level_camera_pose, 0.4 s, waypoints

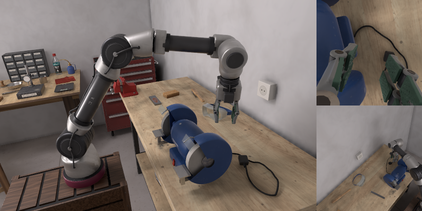R 225 411 769, 1 98 19, 98 3 -19, 50. Camera 646, -3 41 91, 100 8 0
R556603442501598519598503481050

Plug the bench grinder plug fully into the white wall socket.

R576636434504597524599499487050
